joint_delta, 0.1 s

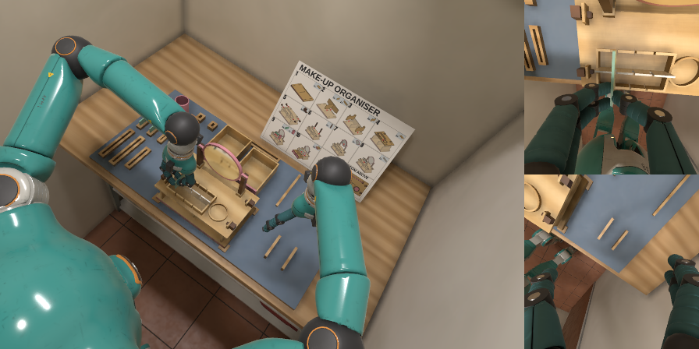R joints 141 59 -105 84 -58 87 -99, 539 -159 245, -1 -2 -100, 83 -56 0, 126, tips 0 -81 142, 12 80 143, -12 79 144. L joints 122 68 -80 120 -71 91 4, 400 150 173, -2 8 -100, 26 -96 -8, 0, tips 0 7 144, 12 -6 146, -12 -6 146. Torso joints 420. Base. Camera 136 -274 1020, 46 30 -84, 74 -64 17

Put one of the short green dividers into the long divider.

R500501500501500500500500t500500500m500501500 L496500501506495492505501t500474482i500523488m500523487 B500500500
